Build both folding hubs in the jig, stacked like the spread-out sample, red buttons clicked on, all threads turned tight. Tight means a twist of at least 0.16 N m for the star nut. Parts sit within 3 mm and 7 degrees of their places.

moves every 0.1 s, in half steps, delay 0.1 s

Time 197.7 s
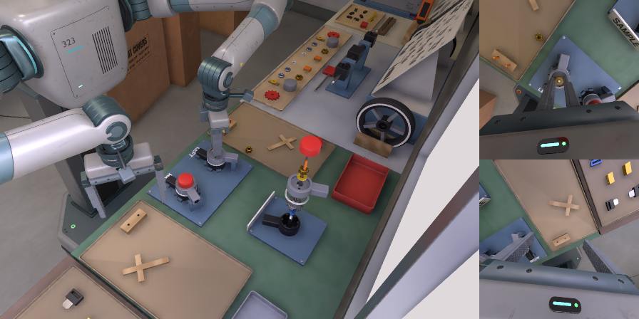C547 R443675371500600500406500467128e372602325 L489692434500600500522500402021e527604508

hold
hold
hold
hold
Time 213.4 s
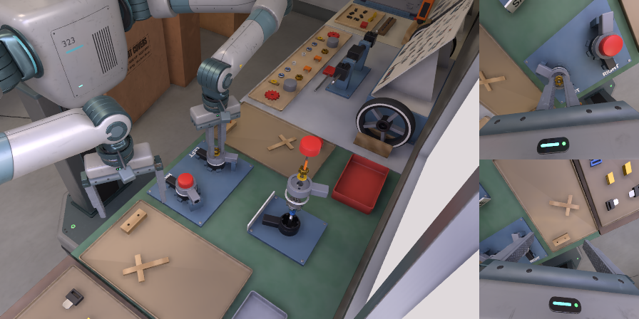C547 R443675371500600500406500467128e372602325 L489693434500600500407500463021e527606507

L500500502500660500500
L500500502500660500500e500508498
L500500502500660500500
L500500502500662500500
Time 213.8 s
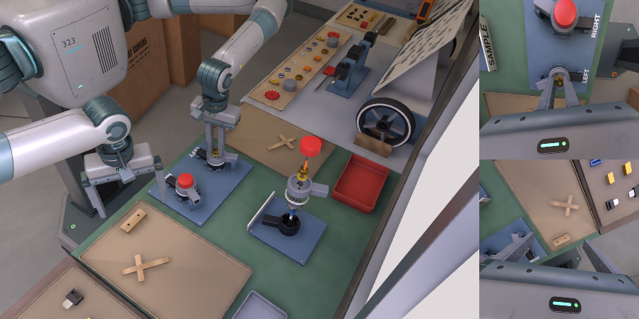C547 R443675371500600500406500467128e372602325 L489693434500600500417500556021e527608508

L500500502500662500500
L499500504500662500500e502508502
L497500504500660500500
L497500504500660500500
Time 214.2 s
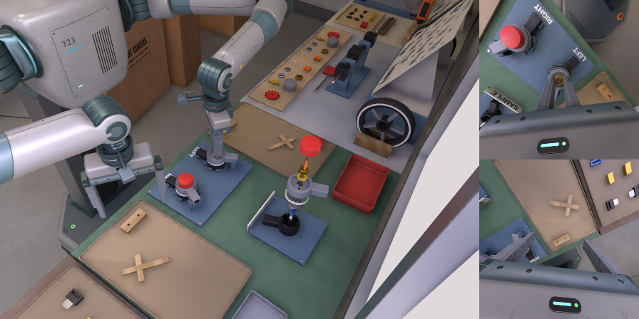C547 R443675371500600500406500467128e372602325 L489693434500600500478500598021e528609508

L497500504500660500500e499506496
L500500502500660500500
L500500502500660500500
L500500502500660500500
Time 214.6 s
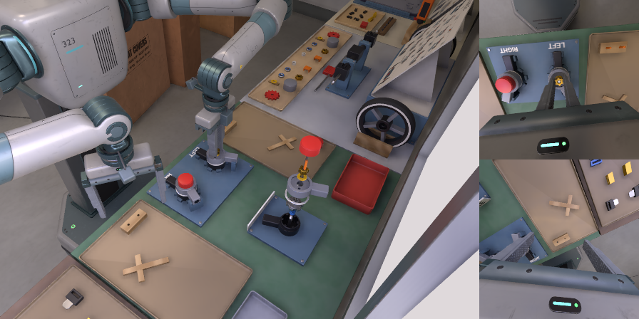C547 R443675371500600500406500467128e372602325 L489693434500600500560500580021e528609508

L500500502500660500500e500506498
L500500502500660500500
L500500502500640500500
L500498502500594500500
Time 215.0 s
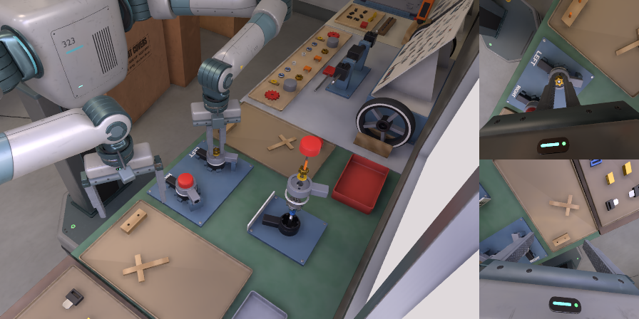C547 R443675371500600500406500467128e372602325 L489693434500600500600500497021e528611508

L500498502500550500510
L500498502500518500507
hold
hold
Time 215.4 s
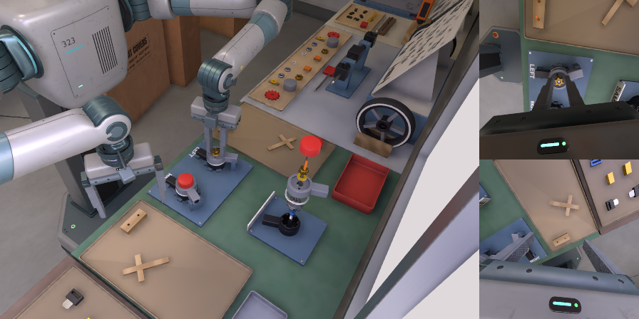C547 R443675371500600500406500467128e372602325 L489693434499600500594501467028e528611508

L497498504500480500500
L497498504500436498500e499496496
L499500504500394498500
L500500502500364498500
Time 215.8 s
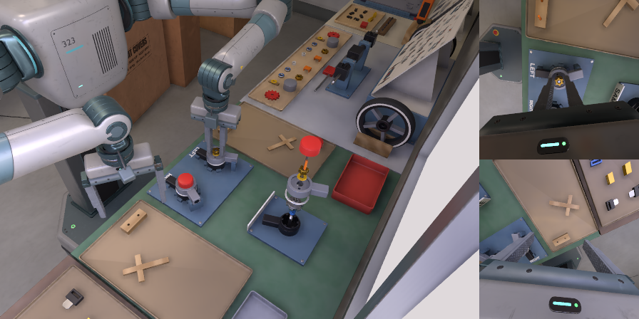C547 R443675371500600500406500467128e372602325 L489693435500600500598500483028e528611508

L500500502500352500500e500496500
L500498502498346500500
L500498502498346500500
L498498502498346500500e498496498
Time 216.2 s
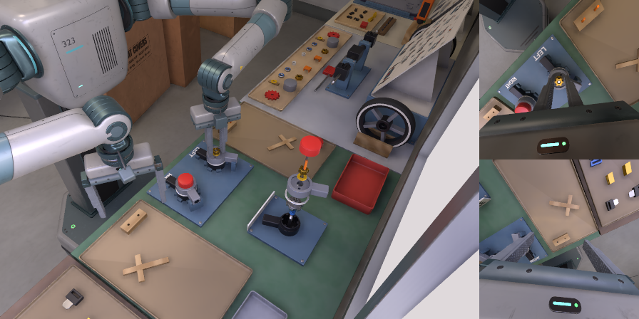C547 R443675371500600500406500467128e372602325 L489693435500600500588500548028e528610508

L498498502500346500500
L498498502500344500500
L500498502500344500500e498492498
L500498502500344500500
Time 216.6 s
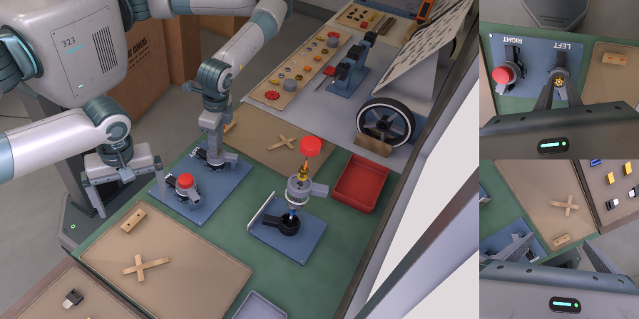C547 R443675371500600500406500467128e372602325 L489693435500600500513500599028e528609508

L500498502500346500500
L500498502500346500500
L500498502500346500500e497494493
L500498502500346500500
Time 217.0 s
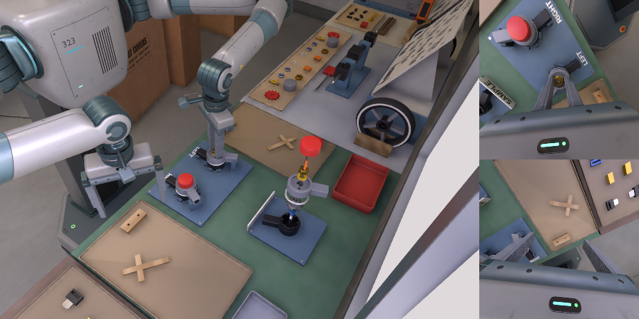C547 R443675371500600500406500467128e372602325 L489693434500600500436500576028e528608508

L500498502500346500500
L500498502500344500500e497494493
L500500502500344500500
L500498502500344500500
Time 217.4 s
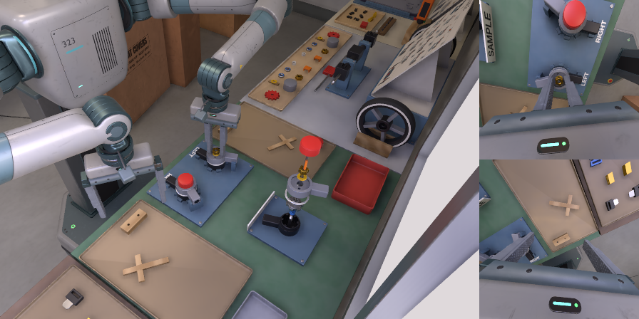C547 R443675371500600500406500467128e372602325 L489693435500600500401500514028e527607508

L498500502500346500500e498490498
L498498502500346500500
L500498502500346500500
L500498502500346500500
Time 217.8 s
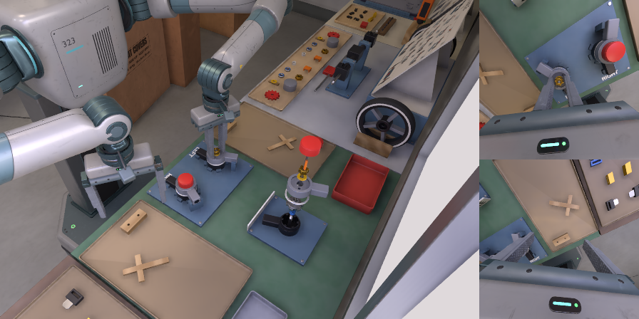C547 R443675371500600500406500467128e372602325 L489693434500600500423500436028e527606507

L499498504500346500500
L497498504500358500500e498494498
L497498504500400500500
L498498502500444500500
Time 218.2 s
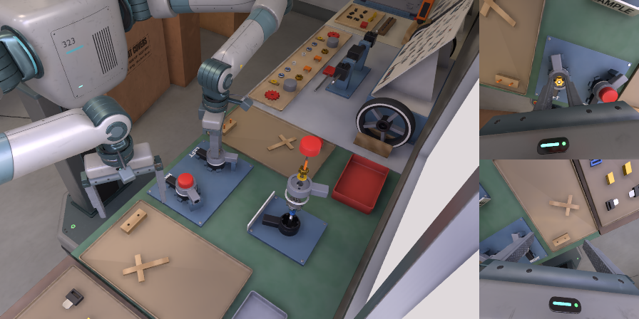C547 R443675371500600500406500467128e372602325 L489693435500600500494500400028e527605507

hold
hold
hold
hold
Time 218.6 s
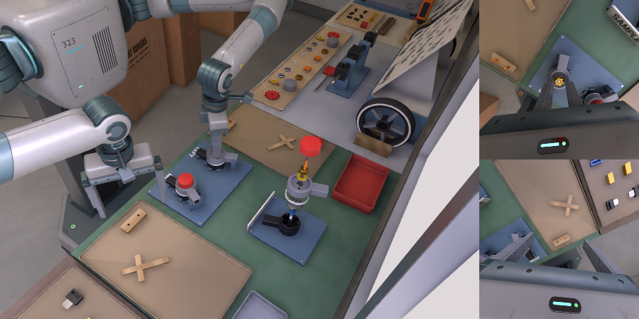C547 R443675371500600500406500467128e372602325 L489693435500600501518501402028e527604507

L500498502498500500487
hold
hold
L500498502500500500500
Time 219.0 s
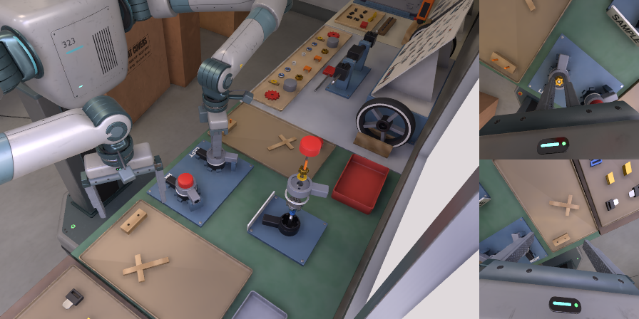C547 R443675371500600500406500467128e372602325 L489693435500600500518500402021e527604507

L500498502500514500492
L500498502500556500500
L500498502500600500500e500504498
L500500502500632500500
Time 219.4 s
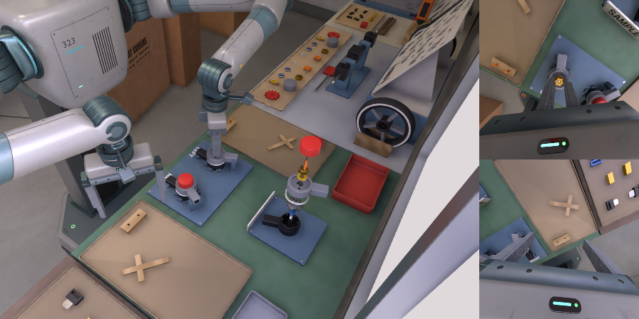C547 R443675371500600500406500467128e372603325 L489693434500600500504500400021e527604507

L500500502500646500500
L500500502500652500500
L500500502500654500500e502510500
L500498502500654500500
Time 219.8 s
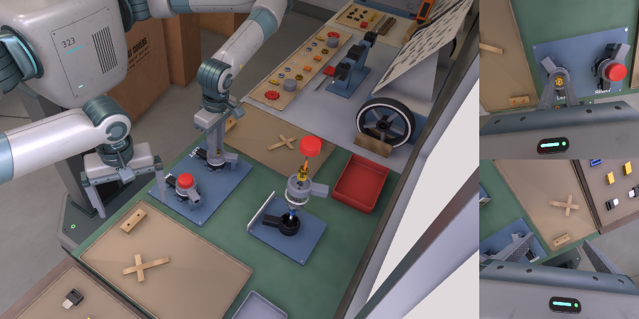C547 R443675371500600500406500467128e372602325 L489693434500600500426500433021e527606508

L500498502500654500500
L500498502500654500500e500508498
L500498502500656500500
L498500502500656500500
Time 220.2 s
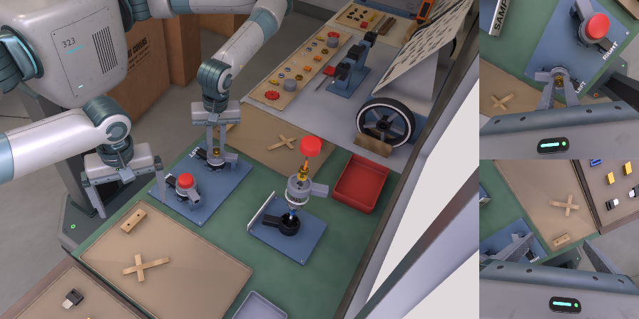C547 R443675371500600500406500467128e372602325 L489693434500600500400500509021e527607508

L498500502500656500500e502508500
L498500502500654500500
L500498502500654502500
L499500504500654502500e501506504
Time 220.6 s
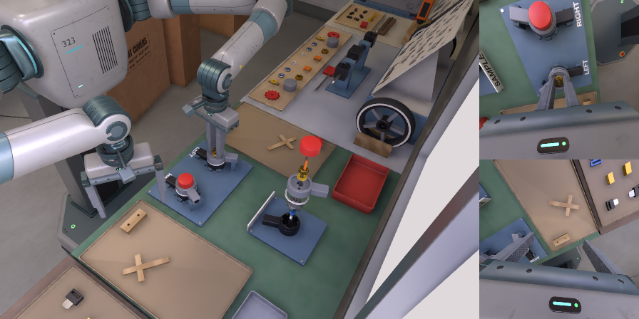C547 R443675371500600500406500467128e372602325 L489693434500600500432500573021e527608508

L499500504500654500500
L499500504500654500500
L500498502500654500500
L498498502500656500500e500506498
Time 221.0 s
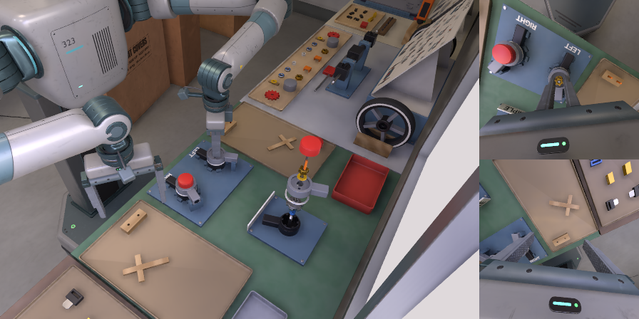C547 R443675371500600500406500467128e372602325 L489693434500600500507500600021e528609508

L498498502500656500500
L498500502500656500500
L500500502500654500500
L500500502500654500500e500508498
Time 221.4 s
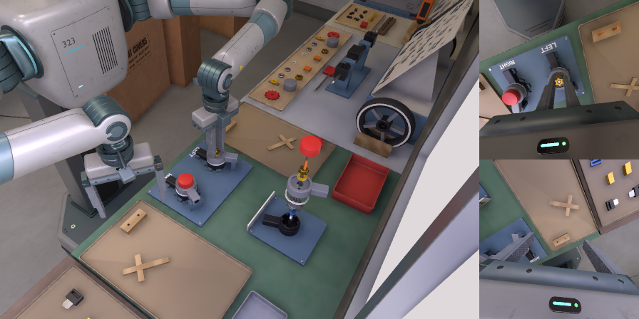C547 R443675371500600500406500467128e372602325 L489693434500600500579500561021e528610508

L500498502500654500500
L500498502500648500500
L500498502500608500500
L500498502500564500510
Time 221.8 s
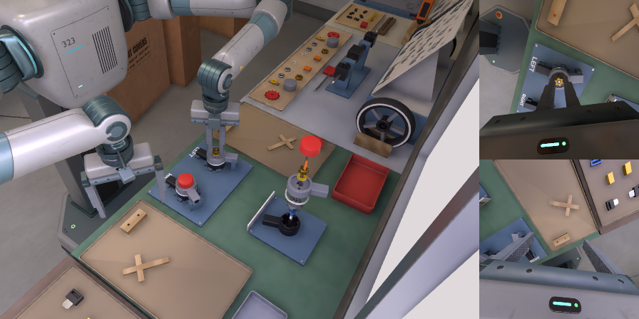C547 R443675371500600500406500467128e372602325 L489693434500600500599500485021e528611508

L500498502500528500507
hold
L497500504500502500500
L497500504500492500500
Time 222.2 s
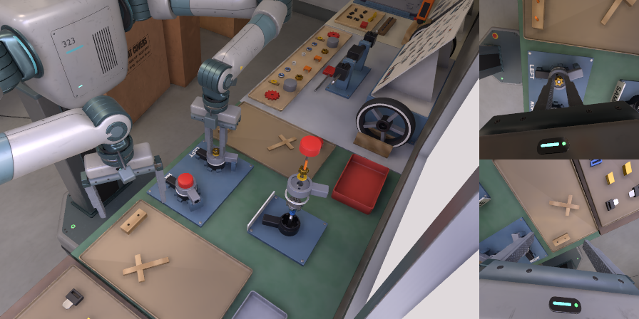C547 R443675371500600500406500467128e372602325 L489693434500600500594500467028e528611508

L497498504500454500500e498492498
L500498502500408500500
L500498502500372500500
L500498502500354500500
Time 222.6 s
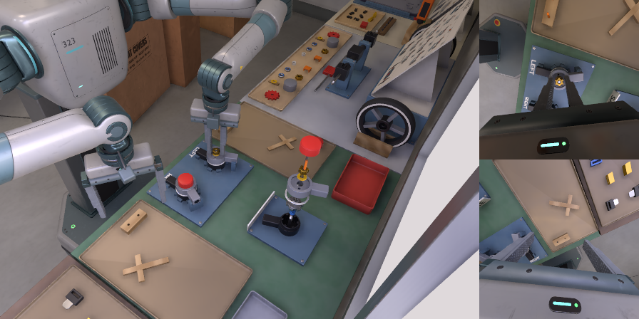C547 R443675371500600500406500467128e372602325 L489693435500600500600500493028e528610508

L500498502500348500500e500498500
L500498502500346498500
L498498502500346498500
L498498502500346498500e499494496
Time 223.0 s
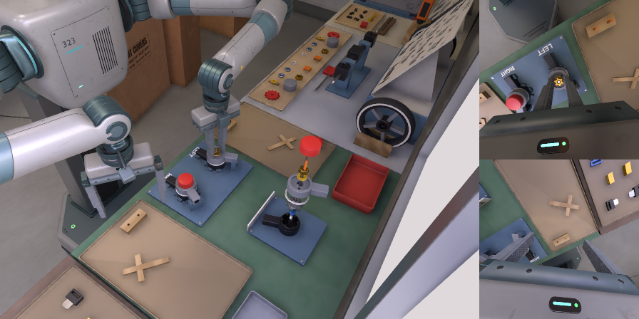C547 R443675371500600500406500467128e372602325 L489693435500600500574500568028e528610508

L498498502498346500500
L500498502498346500500
L500500502500344500500e498492498
L500500502500344500500
